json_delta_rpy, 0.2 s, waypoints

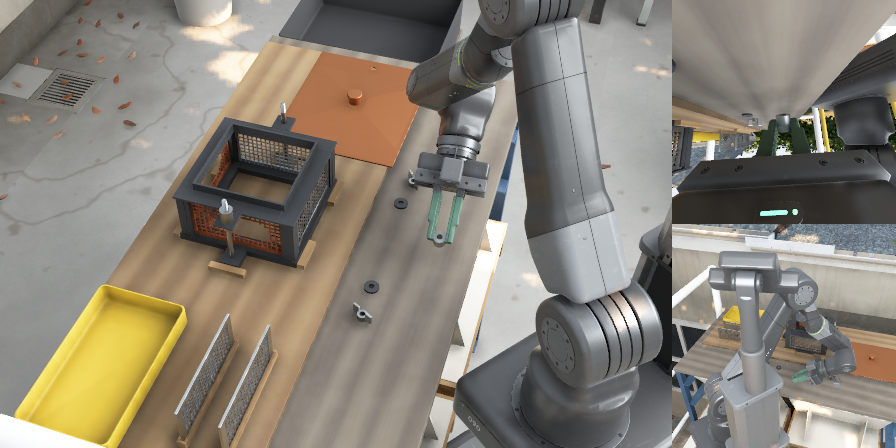R 56 -311 896, 62 54 -57, -66 75 0, 18. Camera 689 357 1894, -37 -57 -73, -83 55 -1

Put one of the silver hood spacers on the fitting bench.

{"arm": {"position": {"x": 0.9, "y": 1.2, "z": -12.8}, "rotation": {"roll": 1.9, "pitch": -1.8, "yaw": -3.5}, "grip": 0.00}}
